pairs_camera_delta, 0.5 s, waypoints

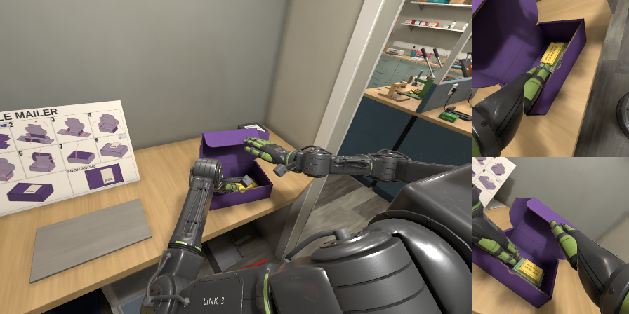R 74 35 751, -41 52 75, -43 -83 35, 29, tips 56 104 74, 27 144 97, 4 152 103, -18 145 97, -40 123 85. L -49 165 748, -5 89 46, -19 44 -88, 30, tips 55 -104 74, 27 -144 96, 4 -154 102, -18 -145 98, -39 -123 85. Base. Camera 1454, 10 -81 -58

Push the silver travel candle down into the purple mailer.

R: position x=+44 y=-35 z=-39 rotation rx=-9.4 ry=-3.0 rz=+3.5 thumb thumb_x=+0 thumb_y=+0 thumb_z=+0 index index_x=+0 index_y=+0 index_z=+1 middle middle_x=+0 middle_y=+0 middle_z=+0 ring ring_x=+0 ring_y=+0 ring_z=+0 little little_x=+0 little_y=+0 little_z=+1 | L: position x=-2 y=+12 z=+1 rotation rx=-4.0 ry=-0.5 rz=+0.0 grip=-15 thumb thumb_x=+0 thumb_y=+0 thumb_z=+0 middle middle_x=-1 middle_y=+20 middle_z=+18 ring ring_x=+0 ring_y=+0 ring_z=+0 little little_x=+0 little_y=+0 little_z=+0 | base forward=+0 left=+0 turn_left=+0.0
